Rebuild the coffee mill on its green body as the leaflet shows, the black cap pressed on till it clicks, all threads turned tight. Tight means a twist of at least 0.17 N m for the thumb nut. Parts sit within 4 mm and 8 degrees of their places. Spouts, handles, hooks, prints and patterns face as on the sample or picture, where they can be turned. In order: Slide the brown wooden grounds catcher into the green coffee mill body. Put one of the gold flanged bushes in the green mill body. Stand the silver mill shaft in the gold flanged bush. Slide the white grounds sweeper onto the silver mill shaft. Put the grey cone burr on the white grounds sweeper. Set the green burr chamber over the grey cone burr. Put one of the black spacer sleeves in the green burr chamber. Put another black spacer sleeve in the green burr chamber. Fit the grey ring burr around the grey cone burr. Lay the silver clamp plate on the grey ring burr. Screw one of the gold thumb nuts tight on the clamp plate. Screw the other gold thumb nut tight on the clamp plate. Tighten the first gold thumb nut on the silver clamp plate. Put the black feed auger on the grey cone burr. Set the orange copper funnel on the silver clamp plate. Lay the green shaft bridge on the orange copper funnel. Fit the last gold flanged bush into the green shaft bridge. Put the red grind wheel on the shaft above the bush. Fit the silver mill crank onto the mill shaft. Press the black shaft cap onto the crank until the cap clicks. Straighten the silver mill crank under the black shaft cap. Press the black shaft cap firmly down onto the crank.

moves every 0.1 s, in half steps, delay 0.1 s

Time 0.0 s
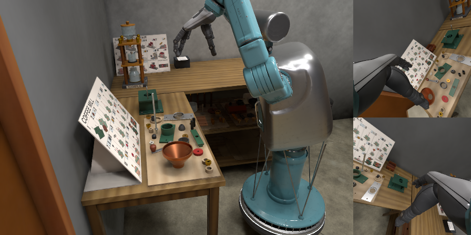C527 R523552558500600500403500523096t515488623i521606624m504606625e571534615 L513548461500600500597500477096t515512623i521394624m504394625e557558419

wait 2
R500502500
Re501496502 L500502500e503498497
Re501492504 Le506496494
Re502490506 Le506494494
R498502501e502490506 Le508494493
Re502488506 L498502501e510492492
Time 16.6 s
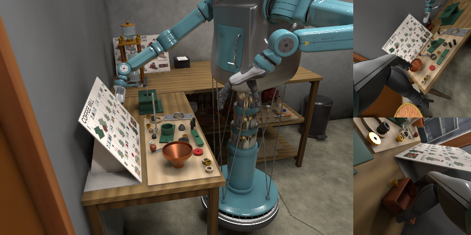C527 R414636532460591494516500401060t515495624i515598626m506543574e482561592 L546587438500600500599500490096t515512623i521394624m504394625e641532431

Ri500501500
Rt500506501i500494501m500500499
Rt500513502i500488502m500500497
Rt500517502i500483502
Rm500500497
Rt500516501i501484501m500500497
Rm500500497
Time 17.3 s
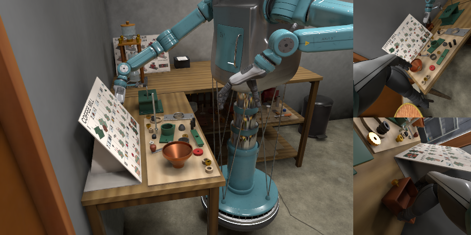C527 R414636532460591494516500401056t515498625i515595626m506543571e482561592 L546587438500600500599500490096t515512623i521394624m504394625e641532431

Rm500500497
Rm500500497
R500496500
R500470500m500500497
R500440500
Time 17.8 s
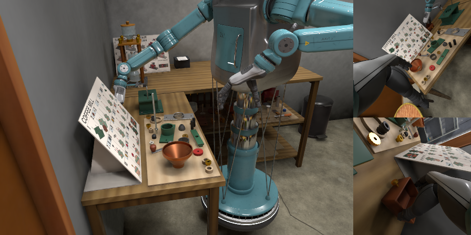C527 R415635532460591494516500401056t515498625i515594626m506543567e482561592 L546587438500600500599500490096t515512623i521394624m504394625e641532431

R500412500m500500497e476462564
R502394499
R503386503499500498500
R509390512499500496500t501517501m500501499
R523404534495498493500
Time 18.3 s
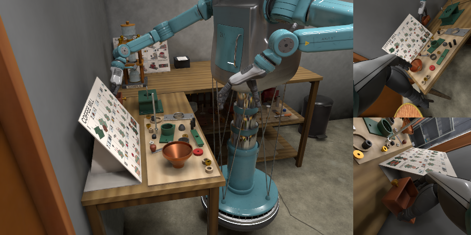C527 R415610533460591494516500401056t515498625i515594626m506543564e477552607 L546587438500600500599500490096t515512623i521394624m504394625e641532431

R540422558490496489500
R554450578488496483500e522476603
R564472589487496481500
R569486590485496482500
R574494586485496482500
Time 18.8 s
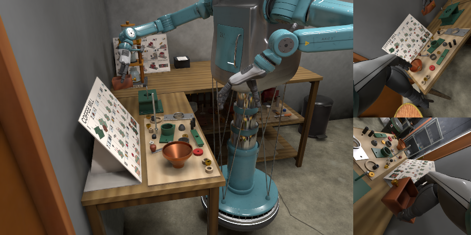C527 R428595551471594484518489402056t516499625i515594626m506544563e481545631 L546587438500600500599500490096t515512623i521394624m504394625e641532431

R580496579484496480500
R586496573484496480500
R593496562484496480500
R598498554486496479500
R602502546487496481500
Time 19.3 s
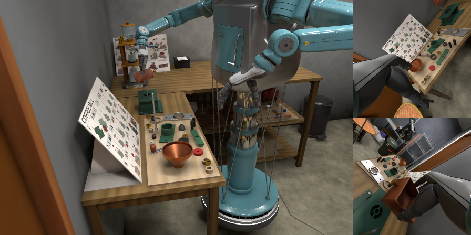C527 R452594569488595471518473405056t516499625i515594626m506544563e496539654 L546587438500600500599500490096t515512623i521394624m504394625e641532431

R600510540485496482500
R593532534486496484500
R581556530488496485500
R554584521494498489500
R525602510498498494500e495554485
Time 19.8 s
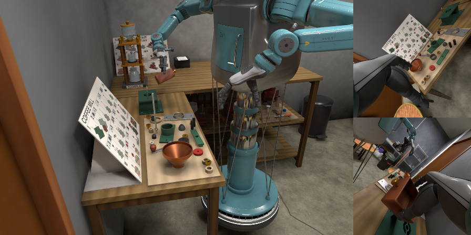C527 R476602578502592460516460410056t516499625i515594626m506544563e507530664 L546587438500600500599500490096t515512623i521394624m504394625e641532431

R508612504e491574476
R500610500e498582471
R502596499e509580473
R502574499e515566477
R501542502
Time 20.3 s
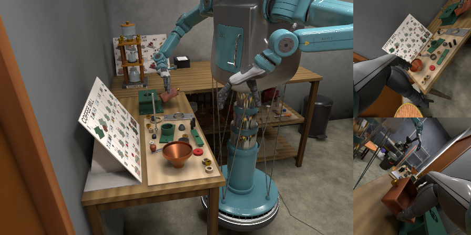C527 R478629578504591459516459410056t516499625i515594626m506544563e507548658 L546587438500600500599500490096t515512623i521394624m504394625e641532431

Rt500514501i500483501m500501500
R493506505
hold
hold
Rt497512501e506506500
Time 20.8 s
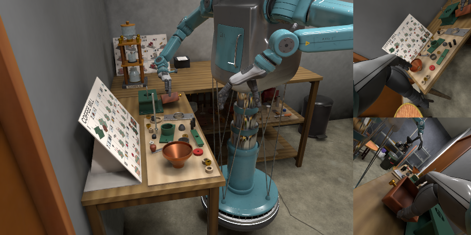C527 R479632578504591459516459410055t518501625i516597625m506545563e509553657 L546587438500600500599500490096t515512623i521394624m504394625e641532431

Re515516501
Re523524500
R491504503e525526497
Re526528497
Re528530494
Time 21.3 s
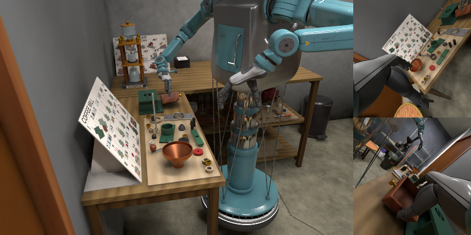C527 R479632578504591459516459410055t518501625i516597625m506545563e513557657 L546587438500600500599500490096t515512623i521394624m504394625e641532431

Re530532494
Re532534488
R492504503504502505500e530526494
R493506498512506517500e520500508
R492506495520508527500t497511500
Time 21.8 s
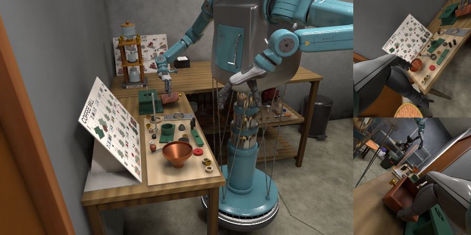C527 R479632578502592460516460410055t518502625i516598625m506545563e521565655 L546587438500600500599500490096t515512623i521394624m504394625e641532431

R490504495526510531500
R490504495526510531500
R491502493524510532500
R492502490522510532500e492484507
R491500488520508533500e516512498
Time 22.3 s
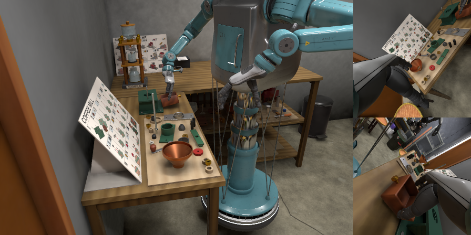C527 R478634577475595482516486402055t517501625i516597625m506545563e520558660 L546587438500600500599500490096t515512623i521394624m504394625e641532431

R490500489519508529500
R476498492515506522500t496513501i500482502
R468498493509504514500
R473500495
R484502497501502504500
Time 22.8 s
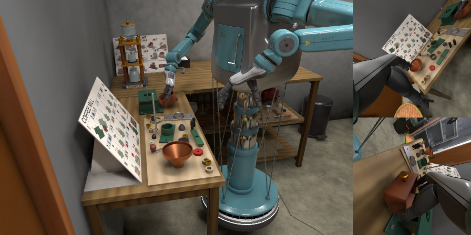C527 R474633575458590496512501401057t515498624i516594626m506545563e524563658 L546587438500600500599500490096t515512623i521394624m504394625e641532431

Rt500516501
R494504500
hold
R485504499
R469504496
R460506495
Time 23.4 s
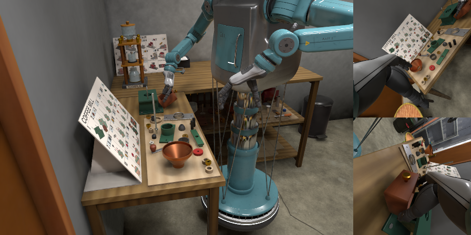C527 R473633575457590496511501401057t514498624i516594626m506545563e524564657 L546587438500600500599500490096t515512623i521394624m504394625e641532431

R463512497
R473512497
hold
hold
hold
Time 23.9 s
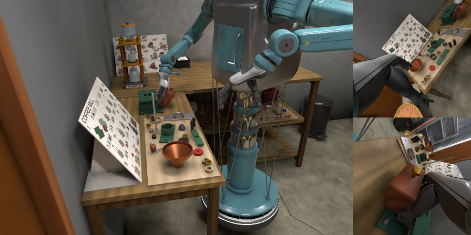C527 R466634574457590496511501401057t515498624i516593626m506545563e520566654 L546587438500600500599500490096t515512623i521394624m504394625e641532431

R498500501500500500500
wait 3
R500500500500500500500
hold
hold
Rt502516502i501485501
Rt501515502i500487501
Rt500507501i500494501
Rt500500499i500500501
Rt500499499i500501500
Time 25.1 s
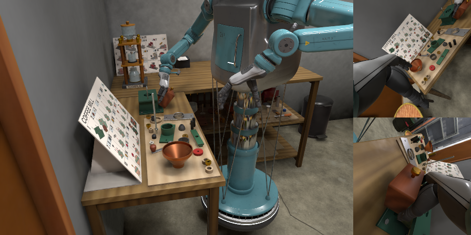C527 R467634574458591497511501401057t515498625i515594626m506545563e520565654 L546587438500600500599500490096t515512623i521394624m504394625e641532431

Rt500498500i500501500
Rt500498500i501501500
Rt500496501i501503500
Rt500492499i500508498m500499505
Ri500507498m500498507
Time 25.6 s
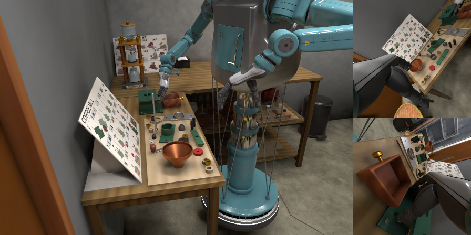C527 R467635574458591496511501401062t515494624i515598626m506545563e520565654 L546587438500600500599500490096t515512623i521394624m504394625e641532431

Ri500505498m500498507
Rt501499500m500500506
Rm500500505
hold
R516502503501500502500
